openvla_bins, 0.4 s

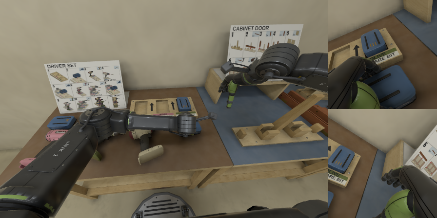R 266 -52 487, -1 71 71, 8 -71 70, 92, tips 15 -7 125, 21 100 126, 4 101 126, -13 101 121, -27 98 105. L 138 95 600, 30 63 72, 12 72 -68, 70, tips 17 -5 125, 21 -90 125, 4 -90 125, -13 -89 122, -28 -90 109. Base. Camera 540, 0 -70 -71

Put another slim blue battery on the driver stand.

128 128 128 128 128 128 245 128 128 128 128 128 128 128 128 128 128 128 128 128 128 128 99 98 121 127 100 100 146 127 128 127 128 128 128 128 128 128 128 128 128 128 128 128 128 128 128
